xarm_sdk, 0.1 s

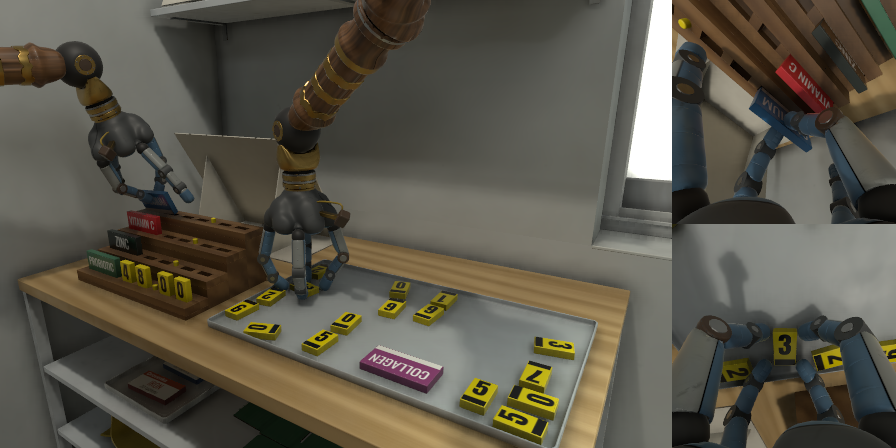R 726 -55 22, 0 0 -100, -30 95 0, 55, tips 0 -37 179, 37 0 178, 0 37 179, -37 0 179. L 785 319 161, 36 -14 -92, -89 24 -39, 8, tips 0 14 178, 121 0 175, 0 -13 178, -115 0 177. Base. Camera -33 -386 377, 91 32 -28, 32 -95 -2
right.set_servo_cartesian([725.6, -55.1, 22.5, -179.8, -0.1, -162.6])
right.set_gripper_position(239)
right.move_thumb(0.0, -37.1, 178.7)
right.move_index(37.2, 0.1, 178.5)
right.move_middle(-0.1, 37.4, 179.0)
right.move_ring(-37.4, 0.0, 179.1)
left.set_servo_cartesian([785.1, 319.0, 160.9, -157.3, -2.1, -106.1])
left.set_gripper_position(33)
left.move_thumb(0.0, 13.7, 178.1)
left.move_index(120.8, 0.0, 175.5)
left.move_middle(0.1, -13.5, 178.5)
left.move_ring(-115.5, 0.0, 177.2)
base.move(0.0, 0.0, 0.0)

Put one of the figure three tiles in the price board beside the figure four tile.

right.set_servo_cartesian([725.2, -55.0, 20.8, -179.8, 0.0, -162.6])
right.set_gripper_position(212)
right.move_thumb(0.0, -33.3, 177.7)
right.move_index(32.9, 0.1, 177.5)
right.move_middle(-0.1, 33.1, 177.0)
right.move_ring(-32.6, 0.0, 177.2)
left.set_servo_cartesian([784.3, 316.7, 159.8, -157.1, 0.0, -105.3])
left.set_gripper_position(0)
left.move_thumb(0.0, 8.6, 175.2)
left.move_index(120.6, 0.0, 175.6)
left.move_middle(0.1, -5.5, 174.1)
left.move_ring(-116.1, 0.0, 176.5)
